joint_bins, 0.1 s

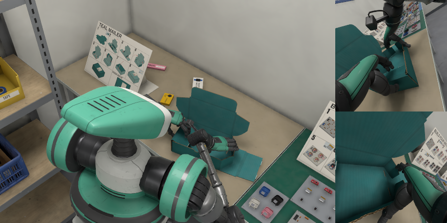R joints 23 27 -35 122 -8 -105 71, 464 -179 56, 9 -3 -100, 79 -61 8, 96, tips 15 -35 107, 21 128 109, 4 129 110, -12 129 106, -30 123 86. L joints 42 35 -44 101 83 -58 -41, 475 6 78, 6 -30 -95, -20 93 -31, 48, tips 15 -15 124, 24 -78 126, 6 -79 125, -10 -40 66, -21 -39 59. Torso joints 253. Base. Camera -517 -415 1269, 64 31 -70, 44 -90 0

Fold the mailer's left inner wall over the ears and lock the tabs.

128 128 128 128 128 128 128 255 128 128 128 128 128 128 128 128 128 128 128 128 128 128 128 136 124 121 126 118 119 138 128 128 128 128 128 128 128 128 128 128 128 128 128 128 128 128 128 128 128 128
